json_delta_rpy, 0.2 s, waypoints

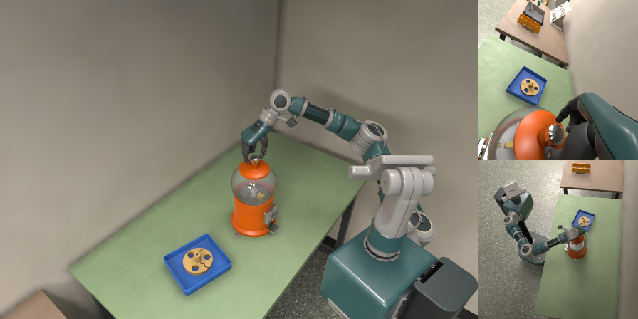R 586 -43 1174, 1 -2 -100, 15 99 -1, 26, tips 15 18 124, 15 75 126, 7 44 74, -10 40 66, -21 39 60. Base. Camera -162 555 1910, 64 -46 -61, -59 -81 -1

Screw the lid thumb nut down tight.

{"arm": {"position": {"x": 0.3, "y": 0.4, "z": 0.5}, "rotation": {"roll": 0.2, "pitch": 0.8, "yaw": 26.8}, "grip": 0.23, "thumb": {"thumb_x": 0.0, "thumb_y": 4.0, "thumb_z": 1.0}, "index": {"index_x": 0.0, "index_y": -5.0, "index_z": 0.0}, "middle": {"middle_x": 0.0, "middle_y": 0.0, "middle_z": 0.1}, "ring": {"ring_x": -0.1, "ring_y": 0.0, "ring_z": -0.3}, "little": {"little_x": 0.2, "little_y": -0.1, "little_z": 0.1}}, "base": {"forward": 0.1, "left": 0.0, "turn_left": 0.0}}
